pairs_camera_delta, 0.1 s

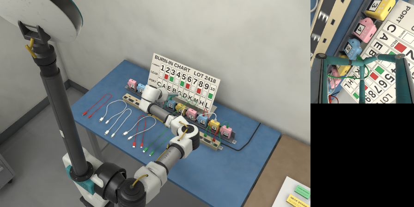R 104 -41 1901, 44 5 89, 34 -94 -11, 0, tips 0 -1 164, 7 4 167, -7 4 167. Base. Camera 2300, -4 -66 -75

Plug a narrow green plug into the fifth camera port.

position x=+0 y=+1 z=+1 rotation rx=-0.1 ry=+0.0 rz=+0.0 grip=+1 thumb thumb_x=+0 thumb_y=+3 thumb_z=-1 index index_x=-10 index_y=-5 index_z=-6 middle middle_x=+10 middle_y=-5 middle_z=-6
